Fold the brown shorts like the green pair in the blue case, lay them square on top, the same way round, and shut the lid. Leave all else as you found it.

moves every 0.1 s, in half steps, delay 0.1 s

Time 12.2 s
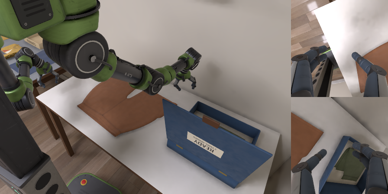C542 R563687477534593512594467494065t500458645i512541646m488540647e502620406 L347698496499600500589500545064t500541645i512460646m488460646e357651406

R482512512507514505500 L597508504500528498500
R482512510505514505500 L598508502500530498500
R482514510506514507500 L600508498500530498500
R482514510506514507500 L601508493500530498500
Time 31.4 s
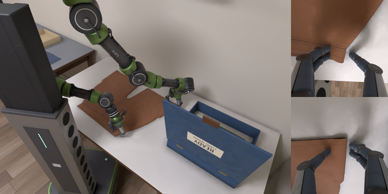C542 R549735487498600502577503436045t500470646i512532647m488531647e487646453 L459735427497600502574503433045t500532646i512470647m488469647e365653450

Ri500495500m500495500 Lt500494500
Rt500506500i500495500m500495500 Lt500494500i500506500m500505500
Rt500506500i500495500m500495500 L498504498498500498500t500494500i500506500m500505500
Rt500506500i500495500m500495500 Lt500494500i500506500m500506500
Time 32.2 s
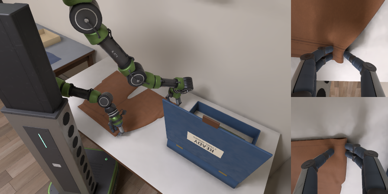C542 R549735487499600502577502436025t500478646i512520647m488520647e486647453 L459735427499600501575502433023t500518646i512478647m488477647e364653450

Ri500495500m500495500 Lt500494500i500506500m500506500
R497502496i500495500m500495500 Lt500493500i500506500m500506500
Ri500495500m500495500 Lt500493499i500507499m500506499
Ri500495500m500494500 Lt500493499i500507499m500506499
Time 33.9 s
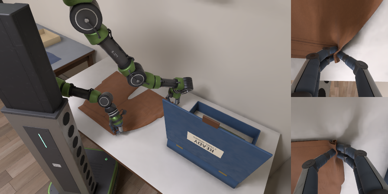C542 R549735487499600501577502436000t500483643i512500645m488499645e486647453 L459734427499600501574501433000t500502645i512487647m488486647e364653450

R491478504501500496500 L490490502495500487500
R482452512504500491500 L483476506488500474500
R471430518508500488500 L476464511486500464500
R466418521510500488500 L472454514484500461500
R462416524512500487500 L473452516486500460500
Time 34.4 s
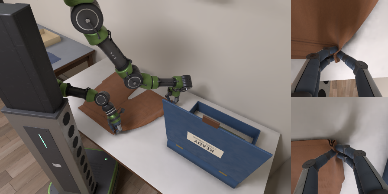C542 R547729489503600503577500436000t500484643i512498645m488499645e476652451 L457731428512599496574488433000t500502645i512487647m488487647e352658452

R462418524512500489500 L473452516486500462500
R461420527512500489500 L475454517486500464500
R461422529510500490500 L473456518487500466500
R457422531510500490500t500518492 L472456520487500468500t500478486
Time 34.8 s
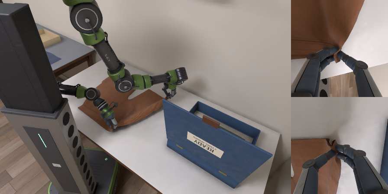C542 R540714494510599510577499436000t500484643i512498645m488499645e466656449 L454723431533593487569467435000t500502645i512487647m488488647e338660455

R456422534510500490500 L470456521488500470500
R452424535508502490500 L470458521490500473500
R452424536508502490500 L470460521491500475500
R450428537506502491500 L470460521491500477500
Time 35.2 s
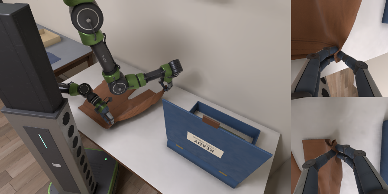C542 R535704499515598514576497436000t500484643i512498645m488499645e459658448 L450717434546587482563454438000t500502645i512487647m488488646e327660455

R451428539506500491500 L468460523492500479500
R447432542504500491500 L466462523492500481500
R445432542505500493500 L466464523492500483500
R443436542503500493500 L464464524495500487500
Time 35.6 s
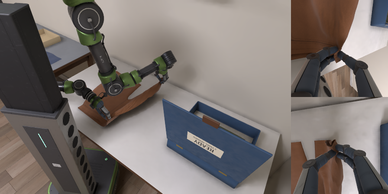C542 R527693506520597516576495435000t500484643i512498645m488499645e454659447 L446711438555581478558445440000t500502645i512488647m488488646e319660454

R444436544503502493500 L465464526496500489500
R442440547501502494500 L465466526
R440444547 L465468526
R439446550499500496500 L465470526
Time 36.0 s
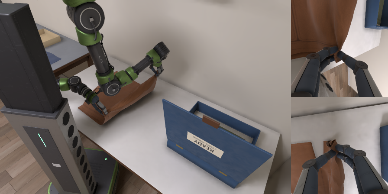C542 R519684513524596517575493434000t500485643i512498645m488499645e451659448 L441705442559577476554440441000t500502645i512488647m488488646e313659452

R439450550497500495500 L463472526
R439452550497502495500 L463474528501500504500
R437456550494502493500 L463474528501500506500
R437460550494502493500 L463478528502500508500
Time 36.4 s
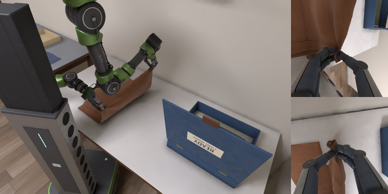C542 R510676521527595515575489434000t500485643i512498645m488499645e450659450 L435701446559577476555440441000t500502645i512488647m488488646e309658450

R435466552494502493500 L463480528502500510500
R435472552494502493500 L461486529502500510500
R439480550494502493500 L463488526502500510500
R454486536 L473492518502500508500
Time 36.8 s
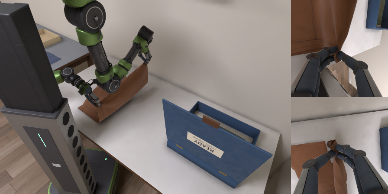C542 R500671529531595511573484434000t500485643i512498645m488499645e449659453 L430698451555580477557443441000t500502645i512488647m488488646e307657447

R473492520497500496500
R489496506500500498500 L492498502
hold
hold
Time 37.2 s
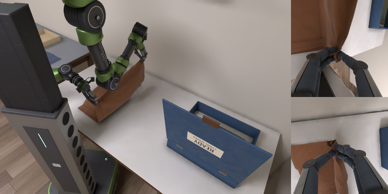C542 R496670533532594509573481434000t500485643i512498645m488499645e449658455 L427697453553582477559445441000t500502645i512488647m488488646e306657446

hold
hold
hold
hold
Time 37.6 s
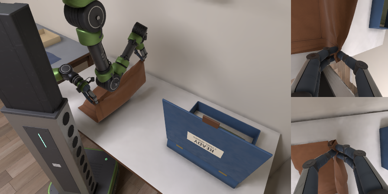C542 R496670533532594509573481434000t500485643i512498645m488499645e449658455 L427697453553582477559445441000t500502645i512488647m488488646e306657446

hold
hold
hold
hold
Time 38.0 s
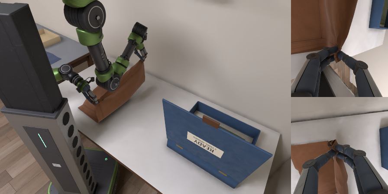C542 R496670533532594509573481434000t500485643i512498645m488499645e449658455 L427697453553582477559445441000t500502645i512488647m488488646e306657446

R496498501 L498500498
R481498516499502496500 L489498506501502504500
R463500530496502493500 L481498514502502508500
R448506544494502491500 L470502523502502510500
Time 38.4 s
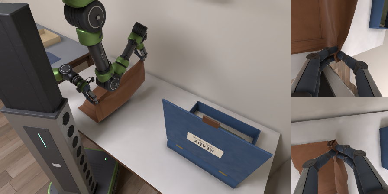C542 R495670534533594509572481434000t500485643i512498645m488499645e449658455 L426697454552582477559446440000t500502645i512488647m488488646e307657446

R439514550494502491500 L465508528502502512500
R437522552494502491500 L463512528502502510500
R435528552494502491500 L463516528502502510500
R437534552494502491500 L465518526500502508500
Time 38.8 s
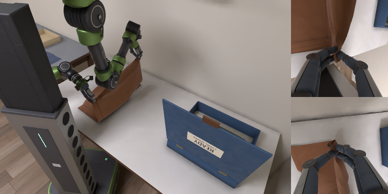C542 R486673542538592505571475434000t500485643i512498645m488499645e447658458 L421699458547585477561450439000t500502645i512488647m488488646e307656444

R439538550494502491500 L465522526500502508500
R439542550496502493500 L465524526
R441546549496502493500 L465526526499500504500
R440550547496502493500 L465528526496500503500
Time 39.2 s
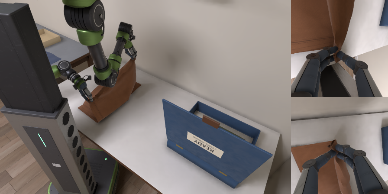C542 R476680551542591500568468434000t500485643i512498645m488499645e445657462 L415703463544587477563452439000t500502645i512488647m488488646e307656441

R442552547 L465530526
R444554544498500492500 L466532525496502503500
R446558544498500492500m500485492 L468534523496502503500
R446560544498500492500 L470534523
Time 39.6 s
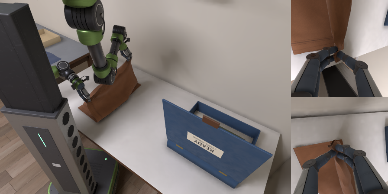C542 R468687557545589498567465434000t500485643i512498645m488499645e442657465 L411707467543587475563452439000t500502645i512488647m488488646e309656438

R448562544498502492500 L470534523496502501500
R449564541 L470536523
R451566539499500494500 L470538523496500501500
R453566538501500494500 L472540520496500501500
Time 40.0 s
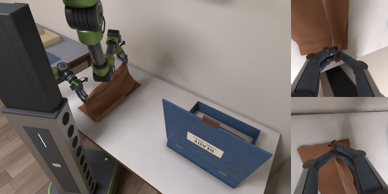C542 R460697564549587496564461434000t500485643i512498645m488499645e440655470 L406712471542587473563451440000t500502645i512488647m488488646e312657437

R454568536500500492500 L473540520496500501500
R456570536500500492500 L475542517496502499500
R460572533500500492500 L475542517496502499500
R461574531501500494500 L477542517496502499500
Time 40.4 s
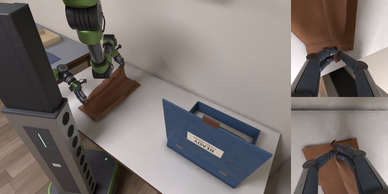C542 R452710571553585495562457435000t500485643i512498645m488499645e438653475 L402719475543586471562449441000t500502645i512487647m488488646e315657437

R465570528501500494500 L479540515494502499500
R475550519 L484530510
R486528511 L491518504498500498500
hold
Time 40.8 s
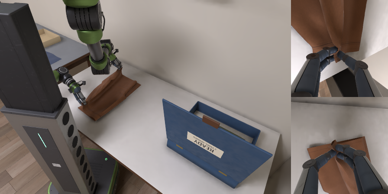C542 R448719574555583495561455435000t500485643i512498645m488499645e435651481 L399724477543584468562447442000t500502645i512487647m488488646e318658438

hold
hold
hold
hold
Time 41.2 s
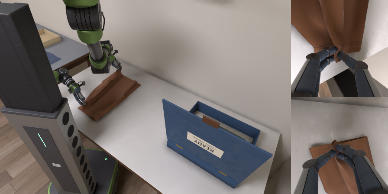C542 R447720575555583495561456435000t500485643i512498645m488499645e435651481 L399725477544584468562446442000t500502645i512487647m488488646e318658438

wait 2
R500502500499500496500 L498504498498500498500
R498508502498500492500 L496508501495500497500
R493516506498502488500 L495512503492502493500
R491522508497502486500 L493514506492502491500
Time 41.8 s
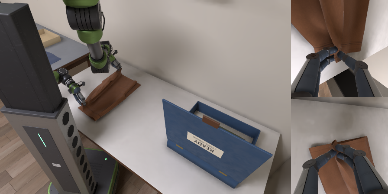C542 R447721575559581494559452435000t500485643i512498645m488499645e435650482 L398726478545582466560444443000t500502645i512487647m488488646e319658438

R488526511499502484500 L491518506490502490500
R488528509498502482500 L489520506490500490500
R488530509498502482500 L489520506490500490500
R488530509496500482500 L489520506490500490500
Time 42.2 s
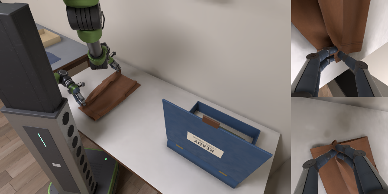C542 R445726577566575492554446435000t500485643i512498645m488499645e431646488 L397729479550578462557437447000t500502645i512488647m488488646e322659441

R488530509496500482500 L489520506490500490500
R488526509496500482500 L491518506490502490500
R489524508497502484500 L491516506492502489500
R491518506497502486500 L493514504492502491500
